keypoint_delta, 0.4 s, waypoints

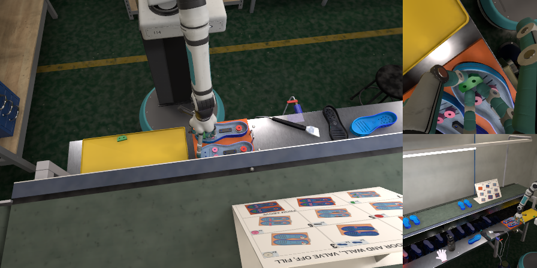R 4 1000 486, 0 100 -1, 99 0 14, 22, tips 0 -19 145, 98 -32 140, 11 15 146, -11 15 146, -98 -32 140. Base. Camera 1035, 0 90 43, 100 0 0

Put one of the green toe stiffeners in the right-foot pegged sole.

R499486499492499501507499503t500493501i500500500m502502500r498502500l500501501
